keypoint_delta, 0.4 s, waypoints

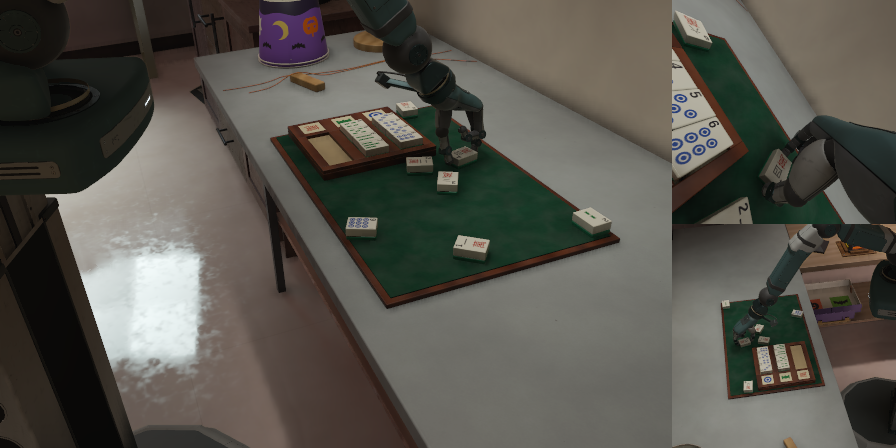R 195 512 1036, 7 99 -11, 84 0 54, 27, tips 15 17 124, 15 74 125, 6 43 74. Base. Camera 1412, -3 53 85, 100 6 0

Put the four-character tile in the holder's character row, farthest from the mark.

R482466516517492475482499466t501513498i502488498m500500495 B500500500
